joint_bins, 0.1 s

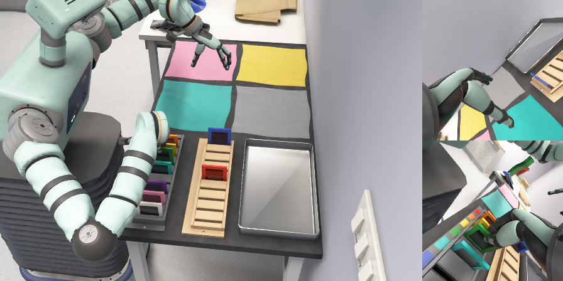R joints 68 62 -38 133 120 -83 11, 382 -81 94, 1 3 -100, -4 100 3, 0, tips 13 33 104, 18 46 105, 4 45 105. L joints 109 69 -57 122 117 -116 116, 500 137 233, 0 0 -100, -100 0 0, 81, tips 13 10 103, 18 -89 104, 3 -90 105. Torso joints 137. Base. Camera 628 -935 973, -8 71 -70, 99 11 0

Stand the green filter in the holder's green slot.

127 128 127 127 128 128 127 0 128 128 128 128 128 128 128 128 128 128 128 128 128 128 128 128 255 128 128 128 128 128 128 128 128 128 128 128 128 128
